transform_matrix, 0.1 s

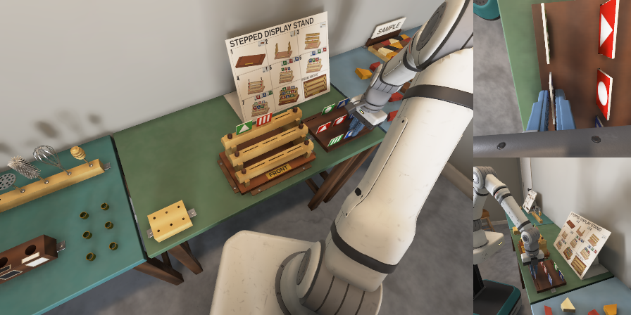R 586 -152 46, 0 0 -100, 79 62 0, 9. Camera -7 162 673, 54 10 -83, 18 -98 0
matrix: -0.615 0.789 -0.001 0.586 0.789 0.615 0.004 -0.152 0.004 0.002 -1.000 0.046; gripper: 0.009

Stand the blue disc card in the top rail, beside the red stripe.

matrix: -0.615 0.789 0.001 0.586 0.789 0.615 0.004 -0.152 0.002 0.003 -1.000 0.046; gripper: 0.000
